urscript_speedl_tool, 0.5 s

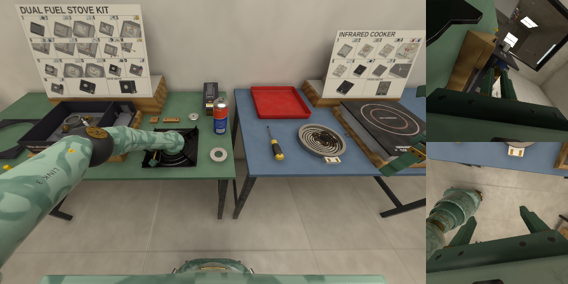R 429 290 181, 0 100 0, 94 0 34, 92. L -368 465 389, -100 3 0, -3 -95 -32, 15. Base. Head 0 50. Camera 546, 0 76 64, 100 0 0

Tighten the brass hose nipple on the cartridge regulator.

speedl(in_tool([0.000, 0.000, 0.000, 0.00, 0.00, 0.00]), a=5) # right
rq_move(42) # right
speedl(in_tool([0.001, 0.001, -0.002, -0.01, 0.00, -1.51]), a=5) # left
rq_move(219) # left
set_base([0.000, 0.000, 0.000])
set_head([0.00, 0.00])
